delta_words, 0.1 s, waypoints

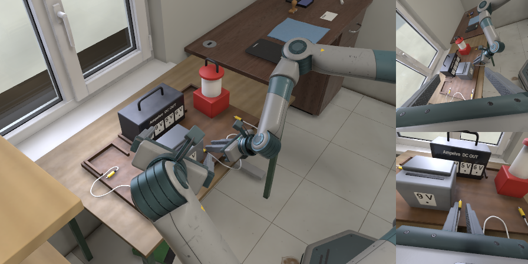R 34 922 889, -62 57 54, 66 0 75, 20. L -51 559 538, 5 53 85, 89 36 -28, 128. Base. Camera 1741, -1 69 72, 100 2 0

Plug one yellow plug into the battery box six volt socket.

R left 22 down 27 away 16 tipaway 0 L right 0 tipaway 0
